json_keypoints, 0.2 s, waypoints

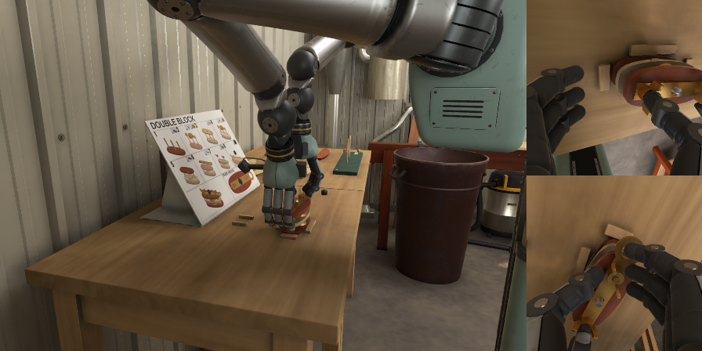R 421 -39 84, -3 -2 -100, -76 -65 3, 20, tips 0 -20 144, 23 18 146, 0 18 146, -23 19 146. L 388 100 73, 9 -33 -94, 22 -91 34, 60, tips 0 40 144, 23 -38 147, 0 -38 146, -23 -38 147. Base. Camera -8 820 361, 52 -82 -24, -85 -53 0
{"right": {"points": [423.9, -36.2, 204.0, 435.8, -25.6, 83.4, 405.4, -51.9, 84.8], "thumb": [0.0, -19.6, 144.3], "index": [23.0, 18.5, 146.2], "middle": [0.0, 18.3, 146.2], "ring": [-23.0, 19.0, 146.1]}, "left": {"points": [377.6, 139.7, 185.7, 396.9, 63.6, 86.6, 379.7, 136.6, 59.3], "thumb": [0.0, 39.7, 144.5], "index": [23.0, -38.0, 146.7], "middle": [0.0, -37.8, 146.4], "ring": [-23.0, -37.9, 146.6]}, "base": [0.0, 0.0, 0.000]}

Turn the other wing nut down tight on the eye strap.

{"right": {"points": [424.0, -36.3, 203.8, 436.1, -25.4, 83.2, 405.2, -52.2, 84.6], "thumb": [0.0, -20.3, 145.4], "index": [23.0, 17.8, 146.0], "middle": [0.0, 17.5, 146.4], "ring": [-23.0, 19.2, 146.2]}, "left": {"points": [376.8, 139.7, 179.7, 393.2, 72.9, 76.1, 379.1, 133.0, 55.6], "thumb": [0.0, 31.7, 144.9], "index": [23.0, -38.7, 146.5], "middle": [0.0, -38.2, 146.3], "ring": [-23.0, -38.2, 146.7]}, "base": [-0.1, 0.0, 0.000]}
